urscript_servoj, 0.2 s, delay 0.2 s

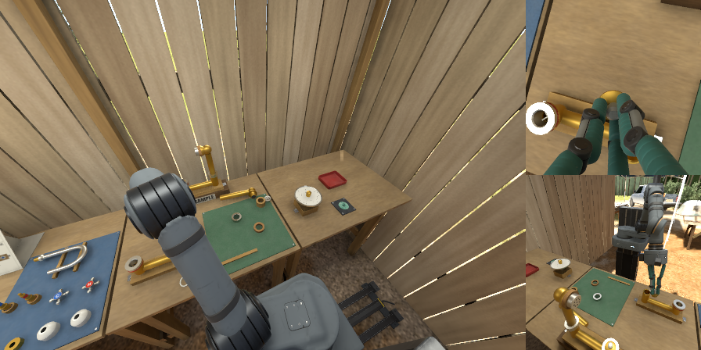R joints -77 58 31 97 4 35 125, 551 345 184, 32 23 -92, 80 -59 13, 15. Torso joints 824. Base. Camera 15 134 810, 69 -31 -66, -41 -91 0
servoj([-1.3514, 1.0210, 0.5473, 1.6887, 0.0621, 0.6137, 2.1866])
rq_move(226)
set_torso([0.824])
set_base([0.000, 0.000, 0.0000])

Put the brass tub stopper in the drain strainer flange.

servoj([-1.1795, 0.5713, 0.7338, 1.2234, -0.3149, 1.2443, 2.2849])
rq_move(237)
set_base([0.000, 0.000, -0.0001])
